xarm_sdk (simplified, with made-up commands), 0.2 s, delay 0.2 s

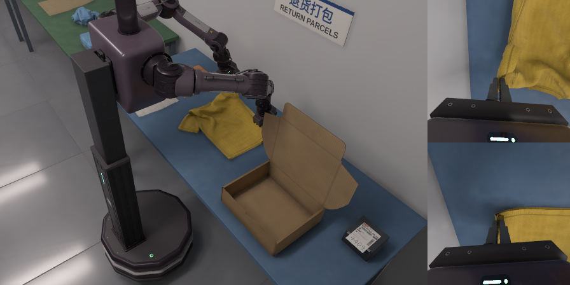R 603 -234 869, 27 1 -96, -96 -1 -27, 4. L 622 83 940, 34 0 -94, -94 -1 -34, 4. Base. Camera -424 -1102 2042, 45 56 -70, 80 -60 4
right.set_servo_cartesian([602.7, -234.1, 869.4, -164.2, 0.1, -89.4])
right.set_gripper_position(34)
left.set_servo_cartesian([621.9, 82.8, 939.5, -160.0, 0.1, -89.4])
left.set_gripper_position(29)
base.move(0.0, 0.0, 0.0)

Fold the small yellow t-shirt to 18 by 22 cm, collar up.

right.set_servo_cartesian([621.0, -233.4, 848.5, -164.1, 0.1, -89.4])
right.set_gripper_position(46)
left.set_servo_cartesian([651.9, 83.0, 908.1, -158.4, 0.1, -89.4])
left.set_gripper_position(0)
base.move(0.2, 0.0, 0.0)
